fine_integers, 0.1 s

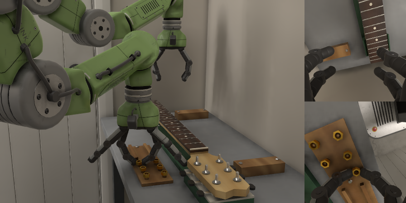R 303 51 883, 0 0 -100, -95 32 0, 126, tips 18 -103 128, 18 104 128, -18 14 145, -18 -11 144. L 482 412 1014, 0 0 -100, -97 26 0, 66, tips 19 41 146, 18 -41 146, -18 -41 146, -18 41 146. Base. Camera 159 -706 1222, 22 94 -24, 97 -23 0
30271,5060,88294,18345,-25459,-15,12610,1838,-10349,12807,1842,10355,12828,-1842,1427,14547,-1842,-1104,14447,48206,41250,101442,-19124,24907,3,6581,1857,4076,14604,1842,-4104,14647,-1842,-4117,14630,-1842,4088,14630,0,0,0

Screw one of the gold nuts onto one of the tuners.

30253,5069,88304,18348,-25457,-17,12610,1838,-10343,12800,1842,10301,12866,-1842,965,14387,-1842,-416,14180,48200,41270,101435,-19127,24910,0,6645,1857,4093,14605,1842,-4183,14649,-1842,-4204,14632,-1842,4176,14633,15,10,2
